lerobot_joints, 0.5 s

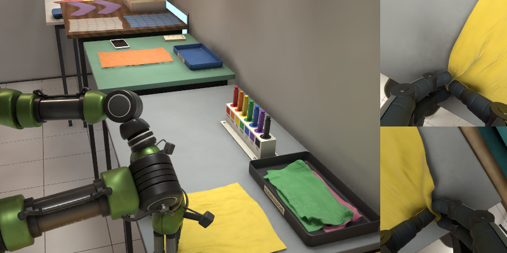R joints -5 -13 107 33 -72 121, 412 -135 16, 0 0 -100, -50 -87 0, 0, tips 0 -19 143, 12 -5 144, -12 -3 143. L joints -21 -10 105 27 -64 136, 409 48 16, 0 0 -100, 50 -87 0, 0, tips 0 15 144, 12 1 145, -12 1 145. Torso joints 682. Base. Camera 271 -760 634, 25 85 -46, 96 -28 0
{"right_j1.pos": -4.9, "right_j2.pos": -12.9, "right_j3.pos": 107.4, "right_j4.pos": 33.4, "right_j5.pos": -72.1, "right_j6.pos": 120.9, "right_grip.pos": 0, "right_thumb_x.pos": 0.0, "right_thumb_y.pos": -18.7, "right_thumb_z.pos": 142.8, "right_index_x.pos": 11.5, "right_index_y.pos": -4.9, "right_index_z.pos": 143.7, "right_middle_x.pos": -11.5, "right_middle_y.pos": -2.6, "right_middle_z.pos": 143.3, "left_j1.pos": -20.9, "left_j2.pos": -10.5, "left_j3.pos": 105.2, "left_j4.pos": 26.7, "left_j5.pos": -64.3, "left_j6.pos": 135.8, "left_grip.pos": 0, "left_thumb_x.pos": 0.0, "left_thumb_y.pos": 14.8, "left_thumb_z.pos": 144.0, "left_index_x.pos": 11.5, "left_index_y.pos": 1.2, "left_index_z.pos": 145.4, "left_middle_x.pos": -11.5, "left_middle_y.pos": 1.1, "left_middle_z.pos": 144.6, "t1.pos": 682.4, "forward.pos": 0.0, "left.pos": 0.0, "turn_left.pos": 0.0}

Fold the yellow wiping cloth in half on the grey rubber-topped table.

{"right_j1.pos": -4.8, "right_j2.pos": -12.7, "right_j3.pos": 106.6, "right_j4.pos": 33.5, "right_j5.pos": -71.6, "right_j6.pos": 120.5, "right_grip.pos": 0, "right_thumb_x.pos": 0.0, "right_thumb_y.pos": -12.1, "right_thumb_z.pos": 141.2, "right_index_x.pos": 11.5, "right_index_y.pos": -8.8, "right_index_z.pos": 141.5, "right_middle_x.pos": -11.5, "right_middle_y.pos": -6.9, "right_middle_z.pos": 141.9, "left_j1.pos": -20.7, "left_j2.pos": -10.4, "left_j3.pos": 104.8, "left_j4.pos": 26.7, "left_j5.pos": -64.1, "left_j6.pos": 135.6, "left_grip.pos": 0, "left_thumb_x.pos": 0.0, "left_thumb_y.pos": 5.2, "left_thumb_z.pos": 140.2, "left_index_x.pos": 11.5, "left_index_y.pos": 8.6, "left_index_z.pos": 142.1, "left_middle_x.pos": -11.5, "left_middle_y.pos": 6.9, "left_middle_z.pos": 141.7, "t1.pos": 682.1, "forward.pos": -0.3, "left.pos": 0.0, "turn_left.pos": 0.0}
